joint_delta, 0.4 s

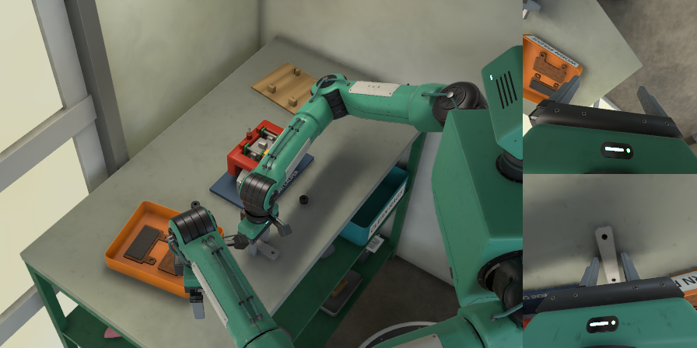R joints 53 44 -72 107 62 -90 97, 526 -205 13, 0 -1 -100, 61 79 0, 42. L joints 82 18 -77 81 80 -98 61, 653 46 202, 0 0 -100, 0 100 0, 110. Torso joints 674. Base. Camera 545 810 1415, -2 -67 -74, -100 3 0

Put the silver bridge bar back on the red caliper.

R500500500499501500499458 B500500500
